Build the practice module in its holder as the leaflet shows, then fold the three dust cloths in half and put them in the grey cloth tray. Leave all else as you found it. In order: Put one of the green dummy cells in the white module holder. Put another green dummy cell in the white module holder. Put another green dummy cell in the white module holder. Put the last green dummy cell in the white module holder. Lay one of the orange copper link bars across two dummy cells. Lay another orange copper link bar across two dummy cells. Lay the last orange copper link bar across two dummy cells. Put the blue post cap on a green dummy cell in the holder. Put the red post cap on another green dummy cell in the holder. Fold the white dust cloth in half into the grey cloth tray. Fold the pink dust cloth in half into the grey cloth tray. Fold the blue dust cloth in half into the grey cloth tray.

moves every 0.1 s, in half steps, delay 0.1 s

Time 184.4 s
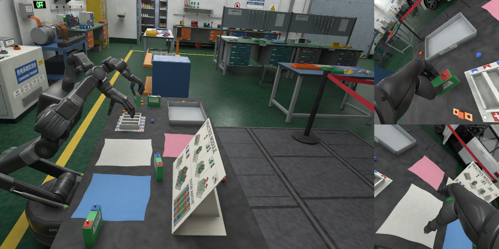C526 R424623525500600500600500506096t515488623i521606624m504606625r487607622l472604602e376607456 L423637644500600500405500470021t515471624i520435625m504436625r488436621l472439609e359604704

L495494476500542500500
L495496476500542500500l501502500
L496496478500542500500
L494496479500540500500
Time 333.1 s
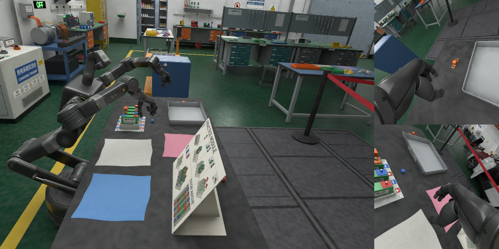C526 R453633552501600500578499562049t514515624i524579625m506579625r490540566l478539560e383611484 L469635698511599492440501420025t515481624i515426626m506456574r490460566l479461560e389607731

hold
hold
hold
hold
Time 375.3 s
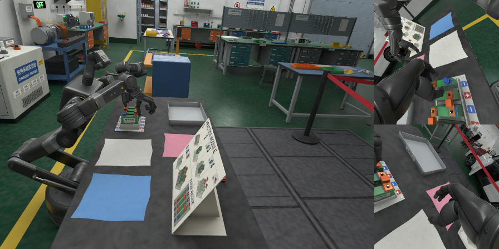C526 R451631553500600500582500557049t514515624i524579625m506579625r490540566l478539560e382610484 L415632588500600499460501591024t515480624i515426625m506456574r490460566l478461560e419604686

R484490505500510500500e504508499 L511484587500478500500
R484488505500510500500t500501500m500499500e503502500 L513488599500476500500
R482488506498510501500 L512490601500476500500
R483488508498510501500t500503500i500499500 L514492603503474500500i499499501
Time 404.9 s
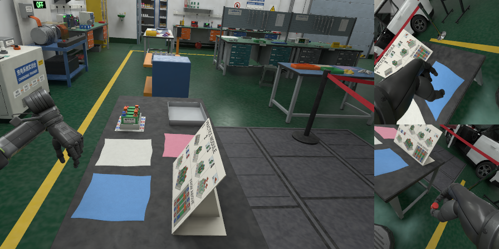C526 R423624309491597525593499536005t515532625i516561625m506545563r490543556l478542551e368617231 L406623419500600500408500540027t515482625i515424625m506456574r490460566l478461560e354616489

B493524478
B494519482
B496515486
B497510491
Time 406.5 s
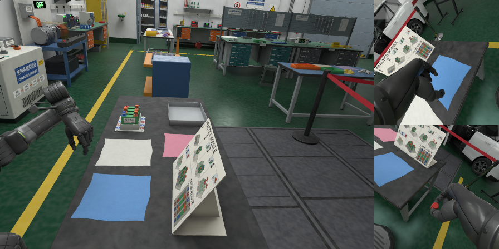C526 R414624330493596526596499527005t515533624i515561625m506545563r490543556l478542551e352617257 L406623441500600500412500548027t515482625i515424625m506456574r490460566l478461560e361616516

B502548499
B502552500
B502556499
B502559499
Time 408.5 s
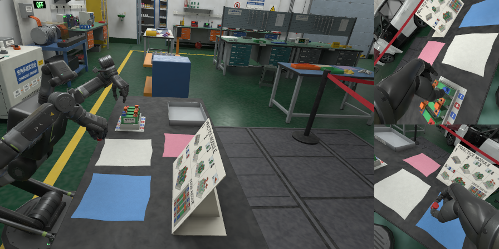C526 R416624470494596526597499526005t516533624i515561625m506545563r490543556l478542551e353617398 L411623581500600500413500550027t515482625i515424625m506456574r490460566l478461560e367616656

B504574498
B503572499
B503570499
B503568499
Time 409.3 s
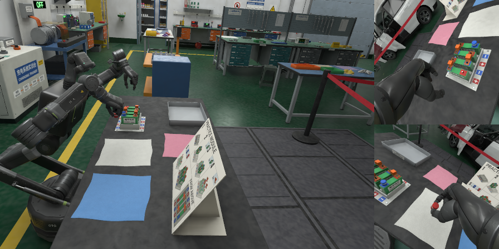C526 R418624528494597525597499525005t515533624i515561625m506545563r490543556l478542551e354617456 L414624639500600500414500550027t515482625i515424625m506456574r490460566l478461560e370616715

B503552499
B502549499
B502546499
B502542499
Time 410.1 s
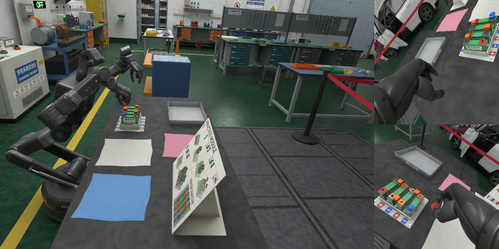C526 R420624566494597525597499524005t515533624i515561625m506545563r490543556l478542551e356617495 L415624677500600500414500551027t515482625i515424625m506456574r490460566l478461560e372616753

B501519499
B501515500
B500510500
hold
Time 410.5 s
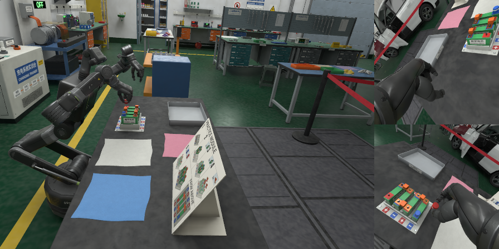C526 R420624574494597525597499524005t515533624i515561625m506545563r490543556l478542551e356617503 L416623686500600500414500551027t515482625i515424625m506456574r490460566l478461560e373616761

hold
hold
hold
hold
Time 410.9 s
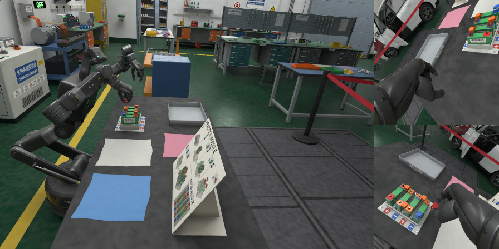C526 R420624575494596526597499524005t515533624i515561625m506545563r490543556l478542551e356617504 L416623686500600500414500551027t515482625i515424625m506456574r490460566l478461560e373616762

hold
hold
hold
R496500508500498500500
R495502516500496500500
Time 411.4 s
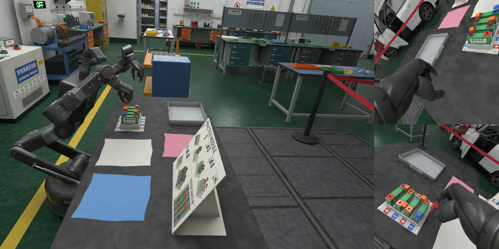C526 R420624575494596526597499524005t515533624i515561625m506545563r490543556l478542551e356617504 L416623686500600500414500551027t515482625i515424625m506456574r490460566l478461560e373616762

R490504530502494499500
R489504539500492497500
R486508551500490497500
R485510562500488497500
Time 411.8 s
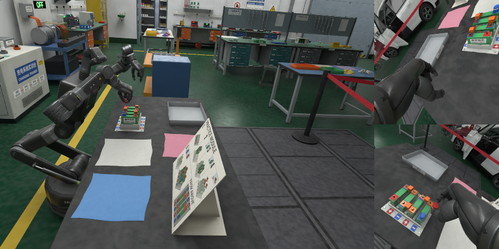C526 R419625580494596526596499528005t515533624i515561625m506545563r490543556l478542551e357616505 L416623686500600500414500551027t515482625i515424625m506456574r490460566l478461560e373616762

R483512566503486498500
R482512569503486498500t502510497i502489496
R481512567503486498500e524480515
R483512566502486496500
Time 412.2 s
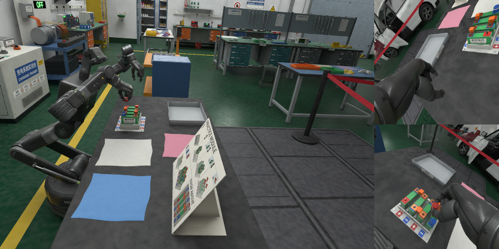C526 R416627592493596526593497536005t515533624i515561625m506545563r490543556l478542551e362614507 L416623686500600500414500551027t515482625i515424625m506456574r490460566l478461560e373616762

R483512566502486496500
R483514566503486498500
R483518566503486498500
R484522561503486498500
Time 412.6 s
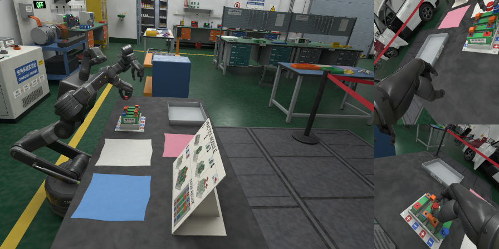C526 R413630605493596526590495544005t515533624i516561625m506545563r490543556l478542551e368610511 L416623686500600500414500551027t515482625i515424625m506456574r490460566l478461560e373616762

R485532549502490499500
R488538534
R493542520
R495536514
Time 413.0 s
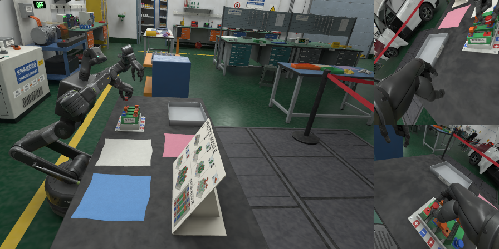C526 R411636615492596527586494550005t515533624i516561625m506545563r490543556l478542551e374609514 L416623686500600500414500551027t515482625i515424625m506456574r490460566l478461560e373616762

R496526508e504502502
R496516505
R498506501
hold
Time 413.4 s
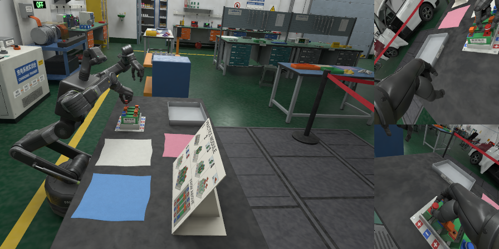C526 R410642617492596527586493550005t515532624i516561625m506545563r490543556l478542551e375610515 L416623686500600500414500551027t515482625i515424625m506456574r490460566l478461560e373616762

hold
hold
R497498500
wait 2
R499500498
R499502498
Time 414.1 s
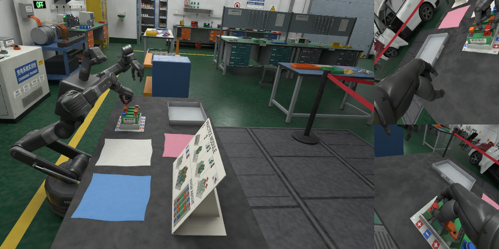C526 R410642617492596527586493550005t515532624i516561625m506545563r490543556l478542551e375610515 L416623686500600500414500551027t515482625i515424625m506456574r490460566l478461560e373616762

R498504497
R498504497
R499504498
R499506498
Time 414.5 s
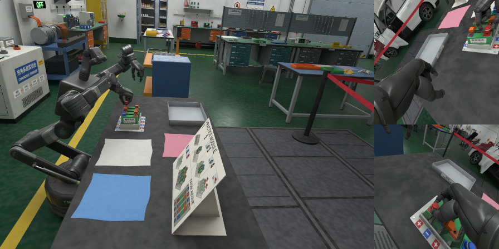C526 R410643616492596527586493550005t515532624i516561625m506545563r490543556l478542551e375611514 L416623686500600500414500551027t515482625i515424625m506456574r490460566l478461560e373616762

R498506501
R497506500
R497504500
R497506500
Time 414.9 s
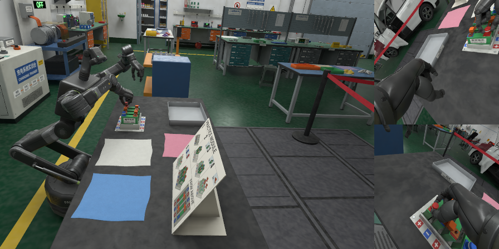C526 R410645616492596527586493550005t515532624i516561625m506545563r490543556l478542551e375611514 L416623686500600500414500551027t515482625i515424625m506456574r490460566l478461560e373616762

R497506500
R499506498
R499504498
R500504500
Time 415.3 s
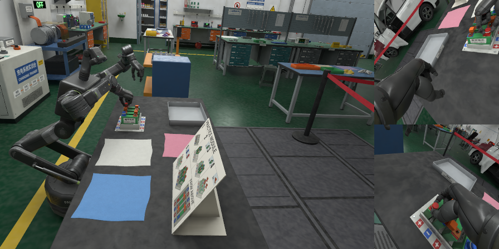C526 R410646616492596527586493550005t515533624i516561625m506545563r490543556l478542551e375612514 L416623686500600500414500551027t515482625i515424625m506456574r490460566l478461560e373616762

R498506501
R497506500
R497506500
R499498498
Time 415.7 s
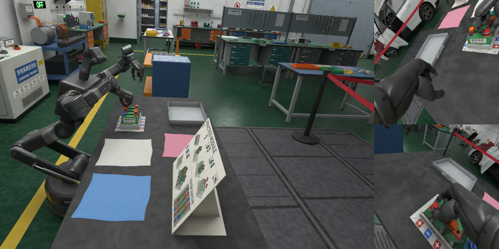C526 R410647616492596527586493550005t516533624i516561625m506545563r490543556l478542551e375612514 L416623686500600500414500551027t515482625i515424625m506456574r490460566l478461560e373616762

hold
hold
hold
R497498500
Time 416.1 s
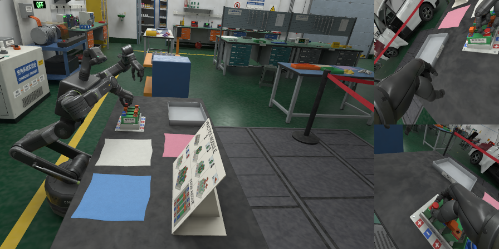C526 R410647616492596527586493550005t516533624i516561625m506545563r490543556l478542551e375612514 L416624686500600500414500551027t515482625i515424625m506456574r490460566l478461560e373616762

hold
Rt501506499i501494499 L499498498
Rt500501500i500499500 L501498494500498500500
Rt500499500i500501500 L504498492498494501500t500501500
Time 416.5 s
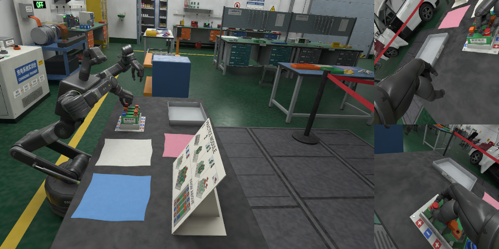C526 R410647616492596527586493550006t516533624i516562625m506545563r490543556l478542551e375612514 L416623686500600500414500551027t515482625i515424625m506456574r490460566l478461560e373616762

Rt500498500i500501500 L507500487497492500500
Rt500498500i500502500 L511500484497490500500
Rt500497500i500502500 L513502477496488501500
R497494500i500503500 L516502475496484501500t500501500
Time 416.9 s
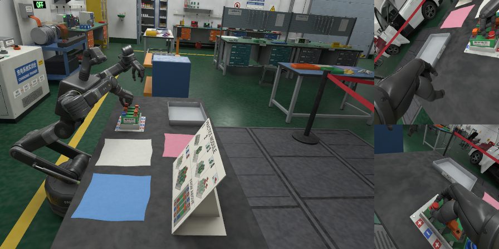C526 R410647616492596527586493550009t516530624i516564625m506545563r490543556l478542551e375612514 L418624684500600498411501546028t515483625i515424625m506456574r490460566l478461560e375615761

R497488500t500493500i500506500m500498503r500498503l501498503 L519502473494482499500
R497476500t500496500i500503500m500498507r500499503l500499503 L518502474494482499500i499499500
R498464501t500494500i500505500m500499509r500498506l500499504 L518502474493484500500
R501452502i499503500r500499505l500499502 L518502474494484502500t500501500i500499500
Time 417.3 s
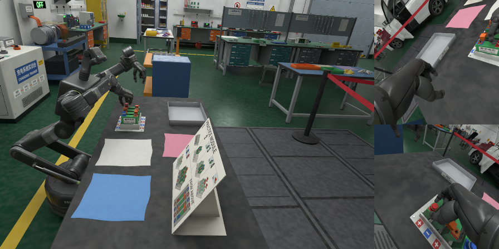C526 R410644616492596527586493550016t515525624i516569625m506543568r490542559l478541554e375612514 L422625679500600495407502536029t515483625i515423625m506456574r490460566l478461560e379614758

R507442500t499495500i499505500m500501504r500500504l500500502 L518502474494484502500
R516440495499504498500t500497500r500500502l500500502 L518502474494482499500i500499500
R524454495496516501500t500497500i500503500r500500502 L518502474494482499500
R531468494493526500500t500497500i500503500m500500501l500500502 L518502474494482499500
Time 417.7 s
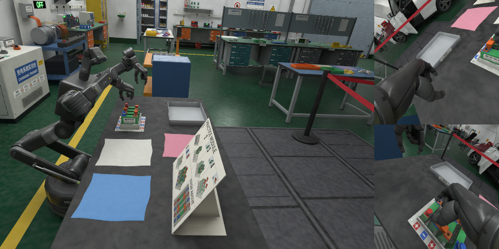C526 R413634616493596527587493549024t515520624i515574625m506543573r490541564l478540557e375608516 L425625674500600490403502525030t515484625i515422625m506456574r490460566l478461560e383612754

R538480494493534500500i500502500r500500502e511462527 L518502474496484501500
R545482493493536500500t500497500i500502500l501500501 L518502474496484501500t500501500
R551482491493538500500 L518502474494484499500
R551484491493536500500t500498500i500502500 L518502474493484500500
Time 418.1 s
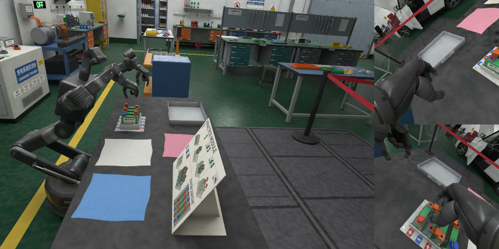C526 R420630614497597523596496529028t515517624i515577625m506543574r490541566l478540558e377602520 L429626668500599487401502514031t515485625i515422625m506456574r490460566l478461560e387610750

R547486492493532500500l500499501 L517502477494484499500
R541486494493528500500t500498500i500502500 L513502480496486501500i500499500
R534488494493524500500t500499500i500501500 L509500483497488500500e511490484
R526490495494520499500 L507500487497492500500e504488489
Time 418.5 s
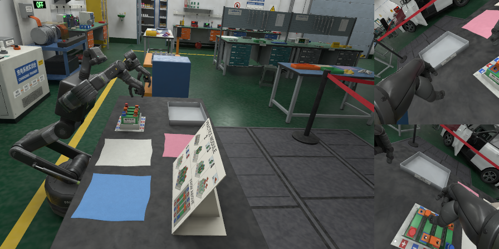C526 R430628613500598519600498509031t515515624i515579625m506543574r490541566l478539559e381597526 L433627664501599484400502504031t515485625i515421625m506456574r490460566l478461560e391609746

R518492497497514500500 L505498491497494500500e505494491
R510494497497510500500l501500500 L502498493
hold
hold
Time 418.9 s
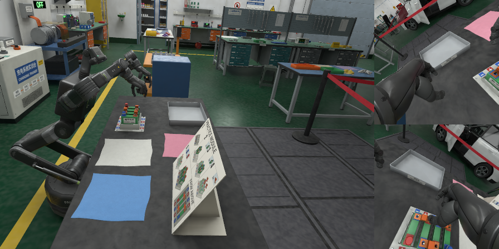C526 R433627612502599517600498500031t515515624i515579625m506543574r490541566l479539559e382594529 L434627662502598483400502501031t515485625i515421625m506456574r490460566l478461560e392607744

hold
R498498501
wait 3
B500497500
B499491501
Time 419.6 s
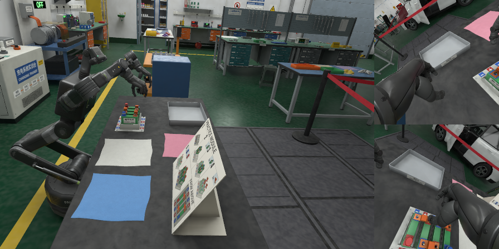C526 R434627612502599517600498499031t515515624i515579625m506543574r490541566l479539559e383594530 L434627662502598483400502501031t515485625i515421625m506456574r490460566l478461560e392607744

R498498497 B499482502
B498474503
B498467504
B497459504
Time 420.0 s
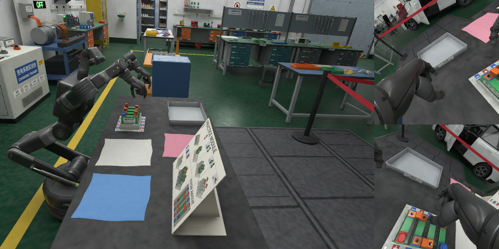C526 R433627605502599516600498500031t515515624i515579625m506543574r490541566l479539559e383594523 L433627655502598482400502500031t515485625i515421625m506456574r490460566l478461560e391607737

B497452505
B497446506
B497441507
B496436507
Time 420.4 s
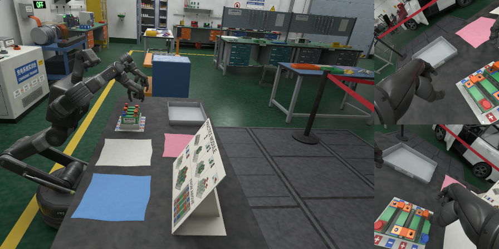C526 R432627586502599516600498502031t515515624i515579625m506543574r490541566l479539559e383594505 L431627636502598482400502498031t515485625i515421625m506456574r490460566l478461560e388607719

B496433507
B496430508
B496427508
B495426508
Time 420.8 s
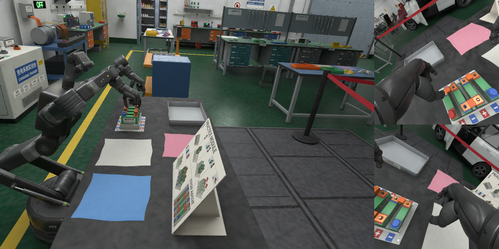C526 R432627560501599516600498504031t515515624i515579625m506543574r490541566l479539559e384594479 L430627610503598483400502496031t515485625i515421625m506456574r490460566l478461560e385607694

B495426508
B496427508
B496427508
B496430508
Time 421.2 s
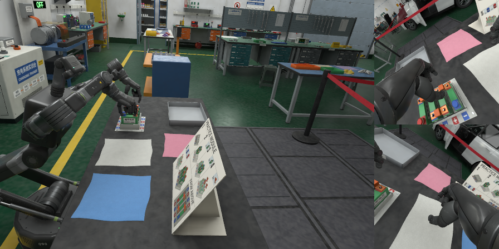C526 R431627532501599517600498506031t515515624i515579625m506543574r490541566l479539559e386594450 L428627582503598483400502494031t515485625i515421625m506456574r490460566l478461560e382607664

B496435507
B496438507
B496443506
B497448506
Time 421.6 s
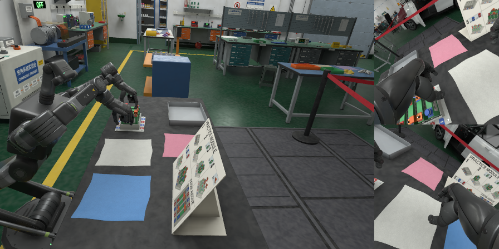C526 R432627507500599517600498508031t515515624i515579625m506543574r490541566l479539559e388594424 L428627557503598483400502492031t515485625i515421625m506456574r490460566l478461560e379607638

B497455505
B498462504
B498469503
B499477503
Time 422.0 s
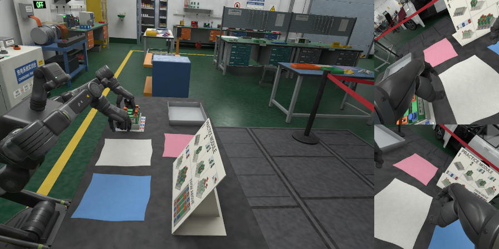C526 R433627490500599517600498510031t515515624i515579625m506543574r490541566l479539559e390594405 L428627540504599483400502490031t515485625i515421625m506456574r490460566l478461560e378607619

B499485502
B499493501
hold
hold
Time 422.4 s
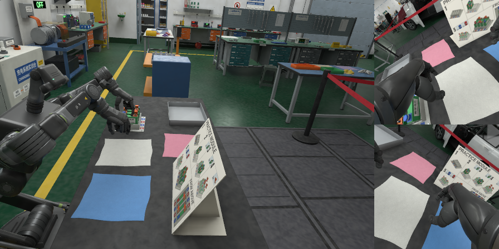C526 R433627486500599517599498510031t515515624i515579625m506543574r490541566l479539559e391594399 L428627536504598483401502490031t515485625i515421625m506456574r490460566l478461560e377607613

hold
hold
R498512501 L498512501
R499528506 L498528507
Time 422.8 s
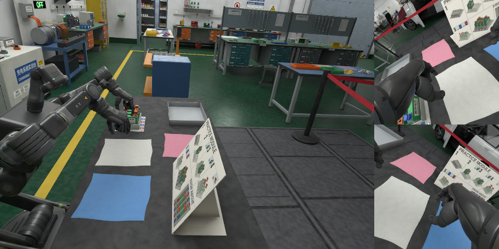C526 R433627486500599517599498510031t515515624i515579625m506543574r490541566l479539559e391594399 L427627536504598483401502490031t515485625i515421625m506456574r490460566l478461560e377607613

R499552511 L499552511
R501566514 L501566514
R499576516 L499576516500498500500
R501576517e522524506 L499576516
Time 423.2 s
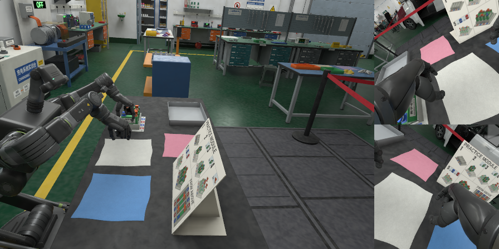C526 R433638488500599517599498510031t515515624i515579625m506543574r490541566l479539559e393597399 L428638538504598483401502490031t515485625i515421625m506456574r490460566l478461560e376612615

R499576516502498499500e521524511 L499576516
R499576516e522526509 L499576516
R500578513e523528510 L498576514
R500576510501500502500 L499576511
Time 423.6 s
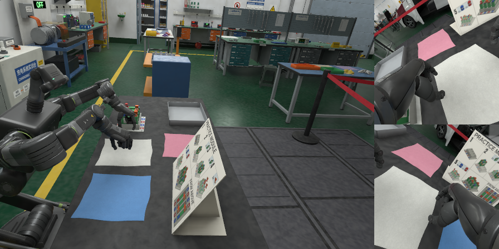C526 R433652491500599517599498511031t515515624i515579625m506543574r490541566l479539559e397601401 L428653541504598483401502489032t515485625i515421625m506456574r490460566l478461560e374620619

R499570506 L498570507
R500562503 L497562502e496526505
R498548501 L498546501500498500500
R497532500 L500532500
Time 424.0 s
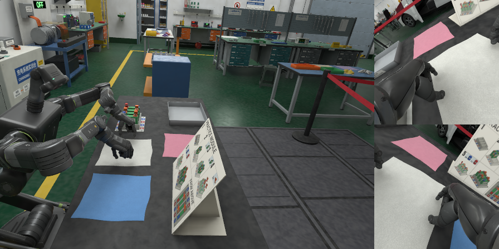C526 R434666493499598517599499511031t515515624i515579625m506543574r490541566l479539559e401607403 L428666542504598483401502489032t515485625i515421625m506456574r490460566l478461560e373627622

R497516500 L499516498
hold
hold
hold
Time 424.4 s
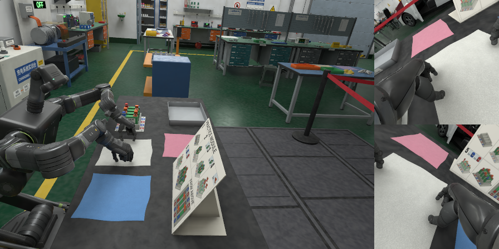C526 R433669493499598517599499511031t515515624i515579625m506543574r490541566l479539559e403610403 L428669542504598483401502488032t515485625i515421625m506456574r490460566l478461560e373629622

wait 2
L497500500
R497502500 L497502500
R497504500 L499504498
R498506501 L499504498
R500504500 L499506498
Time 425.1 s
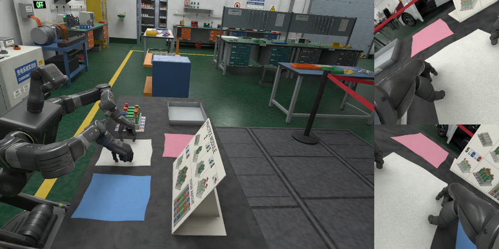C526 R433670493500598517599499511031t515515624i515579625m506543574r490541566l479539559e403610403 L428670542504598483401502488032t515485625i515421625m506456574r490460566l478461560e373629622

R500504500 L499506498
R497506500 L499508498t501501500
L499506498
hold
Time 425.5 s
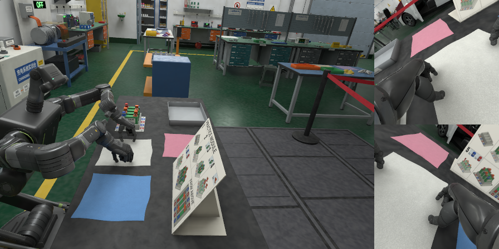C526 R433670493500598518599498511031t515515624i515579625m506543574r490541566l479539559e403611403 L428670542504598483401502488032t514485624i515421625m506456574r490460566l478461560e373629622

R500504500t501499501
hold
L499504498
R497504500t501504500i501496500 Lt501498500i500502500
